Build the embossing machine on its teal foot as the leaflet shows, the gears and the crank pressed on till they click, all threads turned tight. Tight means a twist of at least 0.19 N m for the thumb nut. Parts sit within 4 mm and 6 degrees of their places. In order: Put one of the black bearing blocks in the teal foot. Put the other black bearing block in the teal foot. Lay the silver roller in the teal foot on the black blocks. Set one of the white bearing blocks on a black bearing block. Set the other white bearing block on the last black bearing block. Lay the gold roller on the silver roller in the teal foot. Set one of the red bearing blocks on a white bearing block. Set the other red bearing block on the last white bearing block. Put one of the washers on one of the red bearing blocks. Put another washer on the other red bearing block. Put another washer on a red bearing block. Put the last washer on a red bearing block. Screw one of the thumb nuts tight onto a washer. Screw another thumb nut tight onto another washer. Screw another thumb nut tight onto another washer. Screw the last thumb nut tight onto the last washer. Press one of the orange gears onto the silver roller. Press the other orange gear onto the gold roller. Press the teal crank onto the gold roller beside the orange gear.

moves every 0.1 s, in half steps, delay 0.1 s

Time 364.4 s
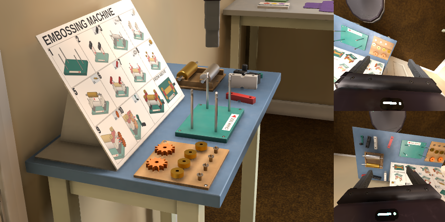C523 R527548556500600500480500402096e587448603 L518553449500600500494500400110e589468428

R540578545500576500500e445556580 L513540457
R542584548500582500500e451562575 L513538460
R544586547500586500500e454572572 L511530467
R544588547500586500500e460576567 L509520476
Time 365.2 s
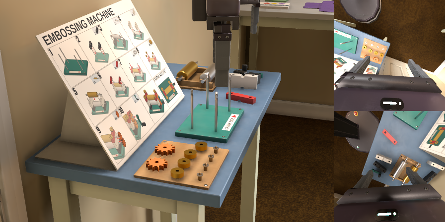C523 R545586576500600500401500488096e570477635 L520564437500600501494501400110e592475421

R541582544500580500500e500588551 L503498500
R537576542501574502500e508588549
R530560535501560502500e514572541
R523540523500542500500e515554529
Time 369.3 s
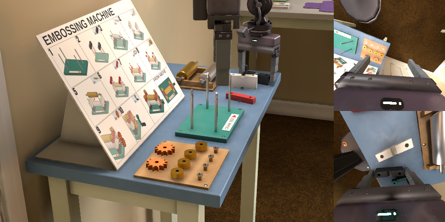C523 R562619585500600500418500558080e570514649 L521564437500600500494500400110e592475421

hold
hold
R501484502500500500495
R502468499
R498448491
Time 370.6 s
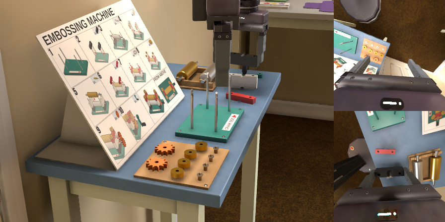C523 R547597559500600500412500548079e556499629 L521564437500600500494500400110e592474421

R454470421498490501500e475484423
R453470419498490501500
R454470421500488500500
R461472428500490500500e491484423
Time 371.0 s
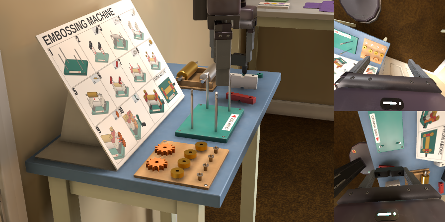C523 R537590540500600500408500540079e550495611 L521564437500600500494500400110e592474421

R468476440498492501500e500472428
R476482457498494501500e503476446
R485488474498496501500
R494494490
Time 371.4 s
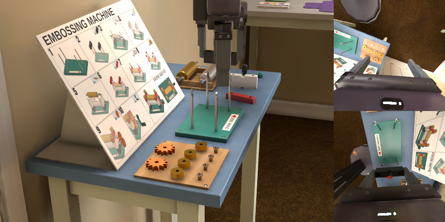C523 R530586528500600500406500535079e549490596 L521564437500600500494500400110e592474421

hold
hold
hold
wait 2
R503498503
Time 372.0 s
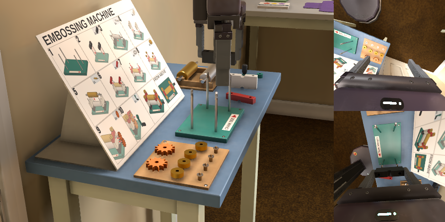C523 R529585527500600499406500535079e549489595 L521564437500600500494500400110e592474421

hold
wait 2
R503514503
R501528502500498500500
R501528502
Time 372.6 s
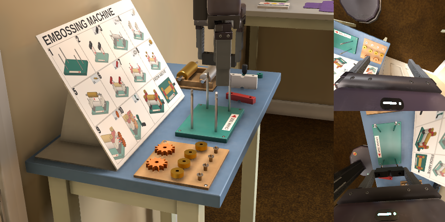C523 R529588527500600500406500534079e549490595 L521564437500600500494500400110e592474421

R501520502
R503514503
R503512503
R501512504496500498500
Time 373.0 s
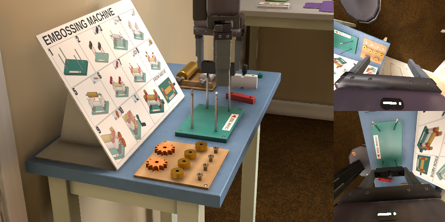C523 R529592527500600500406500534079e548493594 L521564437500600500494500400110e592474421

R501512504492500497500
R501512504
R501512504
R501508504
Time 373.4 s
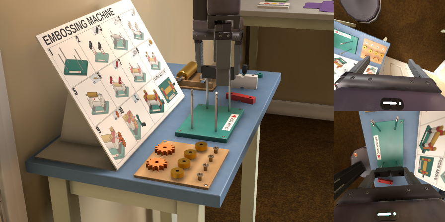C523 R529595527502600496406503534079e548495596 L521564437500600500494500400110e592474421

hold
hold
L503498503
R501502504
R501514502504500502500
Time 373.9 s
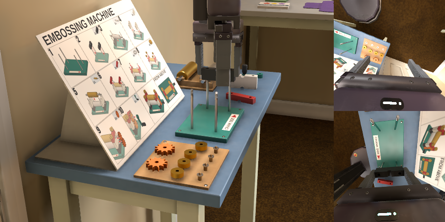C523 R529596527502600496406503534079e547496596 L521564437500600500495500400110e592474421

R503530500508500503500
R503548500507500505500
R503560500
R503560503
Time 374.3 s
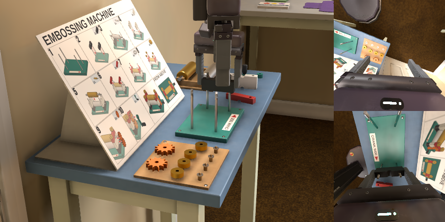C523 R529605527500600500406500534079e547499592 L521564437500600500494500400110e592474421

R503550503
R504536502
R503524500
R501510502
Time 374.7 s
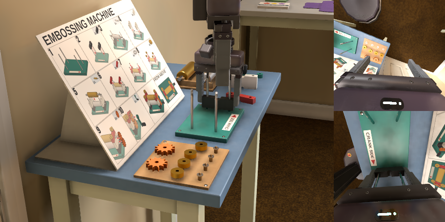C523 R529615527500600500406500534079e546506590 L521564437500600500494500400110e592474421

hold
hold
R501500502500500500515
hold
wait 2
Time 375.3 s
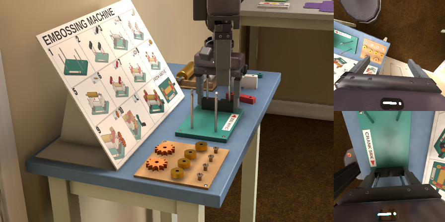C523 R529616527500600500406500534079e546507589 L521564437500600500494500400110e592474421

hold
hold
hold
hold
R503478503
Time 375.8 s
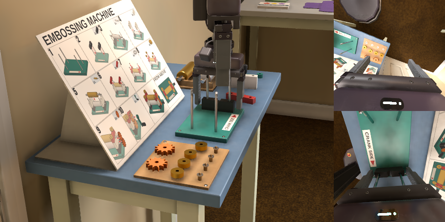C523 R529616527500600500406500534094e546507589 L521564437500600500494500400110e592474421

R503454503
R501428502
R501410502500500500494
R501400507500502500500
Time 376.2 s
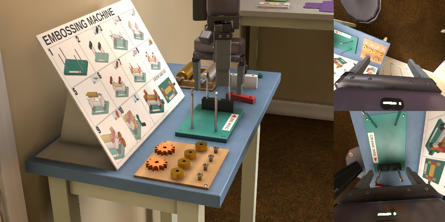C523 R529604527500600500406500534094e546502591 L521564437500600500494500400110e592474421

R500404518500508503500
R489444555501528507500e513466548
R479490591501546513500e510490569
R473516606500554516500
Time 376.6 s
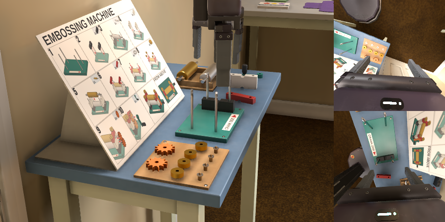C523 R527588535495600501412496547088e549491599 L521564437500600500494500400110e592474421

R473524609500556516500
R469524604500556516500
R464524601500558518500
R454524596499560520500
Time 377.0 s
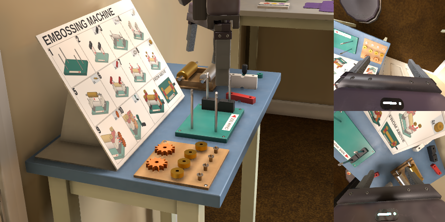C523 R519594559484599505441487580088e552494617 L521564437500600500494500400110e592474421

R446526593496560520500
R433526588493562522500e513520536
R425526582493564525500
R419524571491562526500
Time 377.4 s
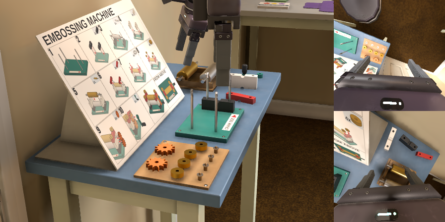C523 R506600579473595512487485598088e556499628 L521564437500600500494500400110e592474421

R416524565488560526500
R420524557490556525500
R427520548490550522500
R447514533493536517500
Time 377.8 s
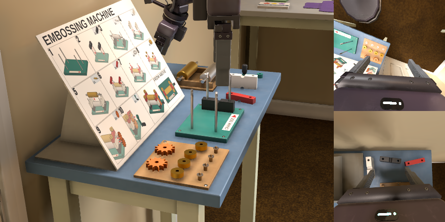C523 R488605592462590520534494594088e555506630 L521564437500600500494500400110e592475421

R466506522495522512500
R487502509498510507500
hold
hold
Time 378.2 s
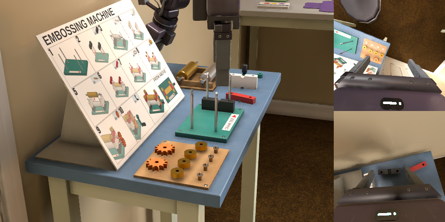C523 R481607596459588523548500588088e554510629 L521564437500600500494500400110e592475421

R501498502
R501500502
R501512502
R503526500
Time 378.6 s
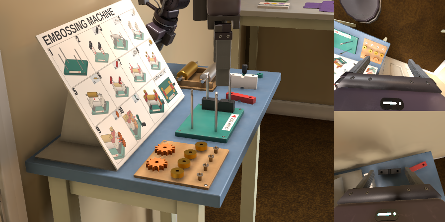C523 R481607596459588523548499588088e554510629 L521564437500600500494500400110e592475421

R503536500
R503540500
R501534502e492516485
R503524503
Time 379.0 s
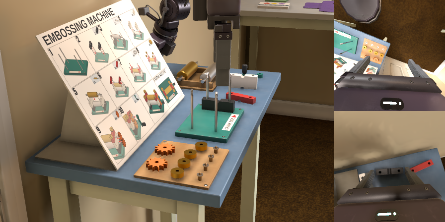C523 R481616596459588523548499588088e553514627 L521564437500600500494500400110e592475421

hold
R504502502
hold
R503498500497500500487
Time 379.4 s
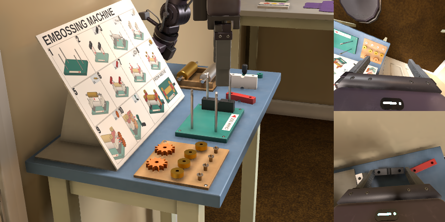C523 R481618596459588523548499588088e553515626 L521564437500600500494500400110e592474421

hold
R501498502500500500500
hold
hold
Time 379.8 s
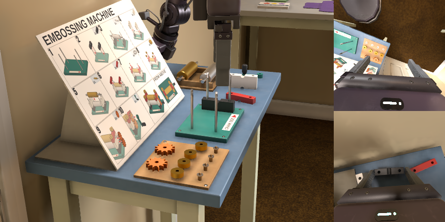C523 R481618596459588522548500588086e553515626 L521564437500600500494500400110e592474421

hold
hold
R503500503500500500495
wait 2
R501484502
R504466499500498500500
R522450489499486498500
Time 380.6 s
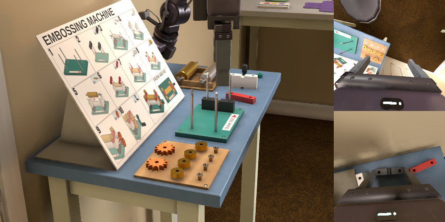C523 R481617596459588523548500588079e553514627 L521564437500600500494500400110e592474421

R544444475499470496500
R566448460501456492500
R580456448501446489500
R585462442498440489500e528466532
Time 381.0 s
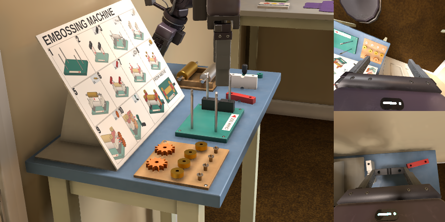C523 R490606590458590514528499596079e558506634 L521564437500600500494500400110e592474421

R582462436498438489500e524466521
R574462427498440491500
R563464418498442494500
R551466407497446497500
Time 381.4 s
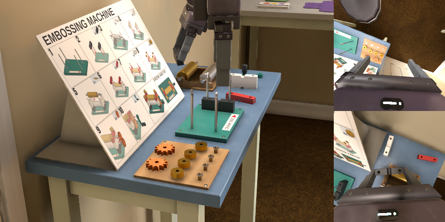C523 R507597576463593495482499598079e563499639 L521564437500600500495500400110e592475421

R540468401497450497500
R526470397497454500500e472482453
R518472396494458502500e471484446
R512474396494462505500
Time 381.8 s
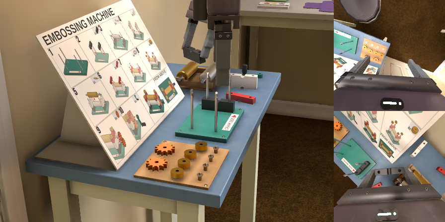C523 R516590554470593480446501584079e559495633 L521564437500600500494500400110e592475421

R508474394494464505500
R507474396494464505500
R507474396494464505500
R507474396494464505500
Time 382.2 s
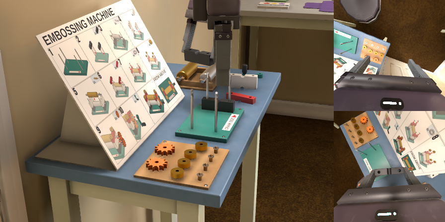C523 R517585530474591468424501565079e553494620 L521564437500600500494500400110e592474421

R508476397495464504500e483494429
R508484406495468504500e486498430
R507494420495472504500e488506438
R505512451495482504500
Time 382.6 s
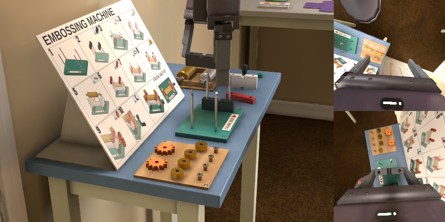C523 R518581507481589459409500542079e549493604 L521564437500600500494500400110e592475421

R504526480
R502518499497498500500
R503504503
hold
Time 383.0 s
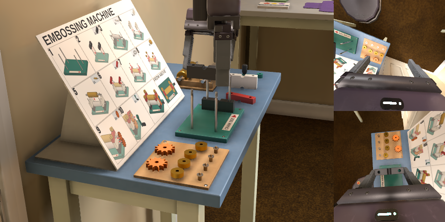C523 R519584500484588456406500534079e548496599 L521564437500600500494500400110e592474421

hold
R499512496
R498526491501502502500
R498528494
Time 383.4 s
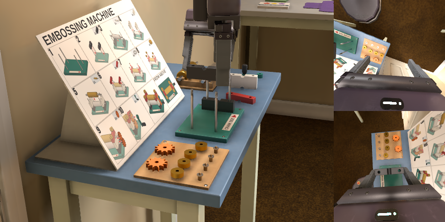C523 R519586499484588456406500534079e547497598 L521564437500600500494500400110e592474421

R502522499
R501516502
R501512504
R501512504496500498500
